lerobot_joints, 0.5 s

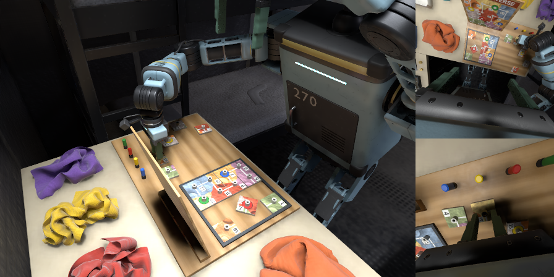R joints 99 41 -84 85 82 -87 45, 554 -254 51, 0 1 -100, -2 -100 -1, 28. L joints 149 0 -82 58 121 -115 68, 432 -19 479, 0 0 -100, 0 -100 0, 110. Torso joints 455. Base. Camera 786 416 637, -43 -67 -61, -84 54 1
{"right_j1.pos": 98.6, "right_j2.pos": 40.7, "right_j3.pos": -84.4, "right_j4.pos": 84.9, "right_j5.pos": 81.6, "right_j6.pos": -87.0, "right_j7.pos": 45.0, "right_grip.pos": 25, "left_j1.pos": 148.8, "left_j2.pos": 0.1, "left_j3.pos": -81.6, "left_j4.pos": 58.0, "left_j5.pos": 120.9, "left_j6.pos": -115.2, "left_j7.pos": 67.9, "left_grip.pos": 100, "t1.pos": 455.2, "forward.pos": 0.0, "left.pos": 0.0, "turn_left.pos": 0.0}

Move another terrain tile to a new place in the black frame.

{"right_j1.pos": 97.7, "right_j2.pos": 40.3, "right_j3.pos": -84.9, "right_j4.pos": 84.8, "right_j5.pos": 80.3, "right_j6.pos": -86.2, "right_j7.pos": 44.9, "right_grip.pos": 25, "left_j1.pos": 148.8, "left_j2.pos": 0.1, "left_j3.pos": -81.6, "left_j4.pos": 58.0, "left_j5.pos": 120.9, "left_j6.pos": -115.2, "left_j7.pos": 67.9, "left_grip.pos": 100, "t1.pos": 455.2, "forward.pos": 0.0, "left.pos": 0.1, "turn_left.pos": 0.0}
